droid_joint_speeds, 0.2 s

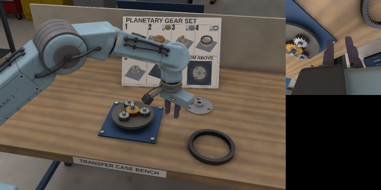R joints 53 52 6 64 -26 76 -39, 480 -497 99, 1 0 -100, -49 -87 0, 24. Torso joints 524. Base. Camera -240 -557 644, 81 17 -56, 20 -98 0

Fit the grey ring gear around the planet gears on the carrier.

[0.14, 0.60, -0.06, -1.05, -0.17, 0.58, -0.53, 0.67, 0.000, 0.000, 0.000, 0.00]
